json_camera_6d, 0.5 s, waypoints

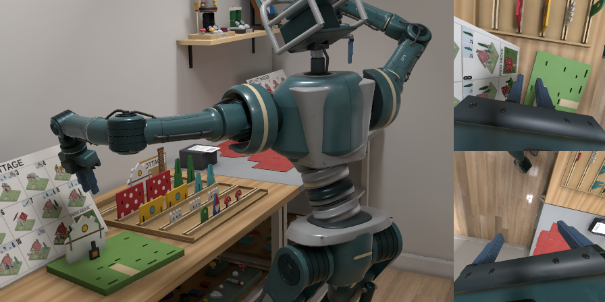R 353 -306 2066, 4 96 27, -100 1 8, 110. L -383 105 1719, 21 85 49, 81 13 -58, 25. Base. Camera 1510, -3 -97 -26
{"right": {"position": [0.353, -0.306, 2.066], "rotation": [-0.075, 0.268, -0.960, -0.997, 0.015, 0.081], "gripper": 0.110}, "left": {"position": [-0.383, 0.105, 1.719], "rotation": [0.550, -0.515, 0.658, 0.808, 0.126, -0.576], "gripper": 0.025}, "base": [0.000, 0.000, 0.000]}

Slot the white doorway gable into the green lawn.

{"right": {"position": [0.353, -0.306, 2.066], "rotation": [-0.075, 0.268, -0.961, -0.997, 0.014, 0.081], "gripper": 0.110}, "left": {"position": [-0.353, 0.050, 1.912], "rotation": [0.476, -0.611, 0.632, 0.844, 0.116, -0.524], "gripper": 0.025}, "base": [0.000, 0.000, 0.000]}
